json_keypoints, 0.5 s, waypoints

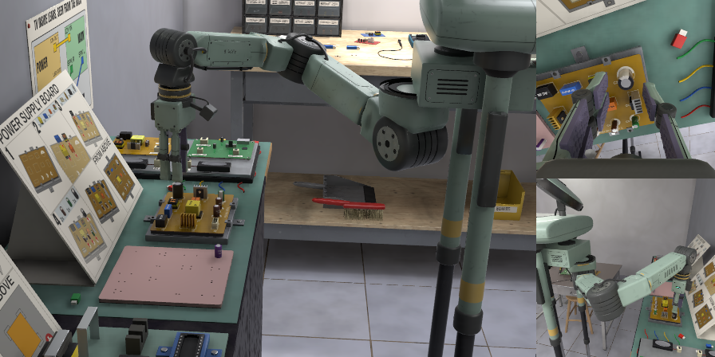R 686 3 89, 0 -1 -100, -24 -97 1, 41. Base. Camera 374 1487 669, 8 -93 -37, -100 -9 2
{"arm": {"points": [686.2, 3.6, 209.3, 693.3, 32.8, 89.2, 678.9, -26.8, 89.5]}, "base": [0.0, 0.0, 0.000]}

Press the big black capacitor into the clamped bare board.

{"arm": {"points": [632.7, 53.7, 279.2, 647.2, 113.0, 159.0, 618.4, -6.4, 159.4]}}
